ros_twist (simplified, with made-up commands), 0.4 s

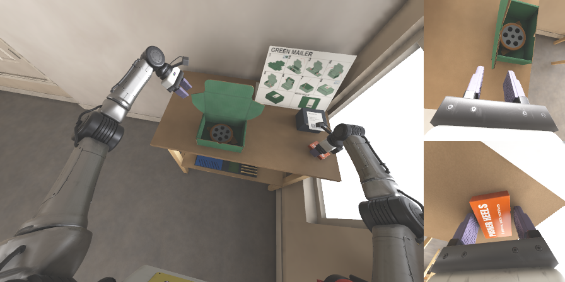R 620 -476 16, 0 0 -100, 64 -77 0, 70. L 689 231 217, 0 -63 -78, -100 1 0, 40. Base. Head 12 63. Camera 222 13 690, 45 9 -89, 20 -98 0

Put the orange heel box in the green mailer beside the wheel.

right_twist: {linear: {x: 0.000, y: 0.000, z: 0.000}, angular: {x: 0.00, y: 0.00, z: 0.00}}
right_gripper: {position: 0.062}
left_twist: {linear: {x: 0.000, y: 0.000, z: 0.000}, angular: {x: 0.00, y: 0.00, z: 0.00}}
left_gripper: {position: 0.040}
cmd_vel: {linear: {x: 0.000, y: 0.000}, angular: {z: 0.000}}
head: {pan: 0.00, tilt: 0.00}
